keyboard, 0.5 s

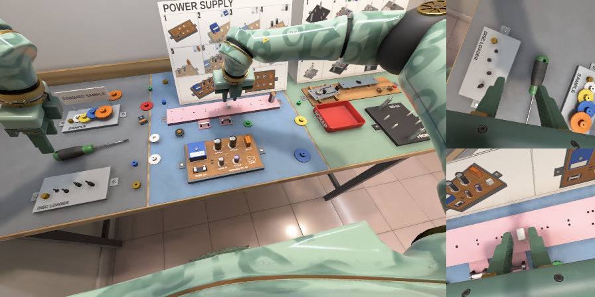R 22 403 459, -7 94 33, 98 0 20, 24. L -405 328 233, -34 93 -12, -35 -1 94, 46. Base. Head -12 58. Camera 463, 0 85 53, 100 0 0

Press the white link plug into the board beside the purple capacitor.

R> a1 f6 w1
